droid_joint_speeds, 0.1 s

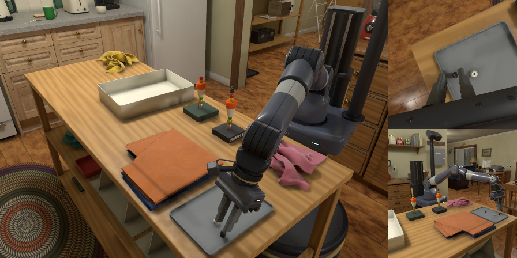R joints -8 69 27 -12 65 -148, 793 67 56, 35 -13 -93, -35 -94 1, 24. Torso joints 439. Base. Camera 1227 318 621, -67 -53 -52, -62 78 0

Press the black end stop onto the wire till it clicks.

[0.00, 0.04, -0.06, 0.00, 0.02, 0.00, 0.78, 0.000, 0.000, 0.000, 0.00]
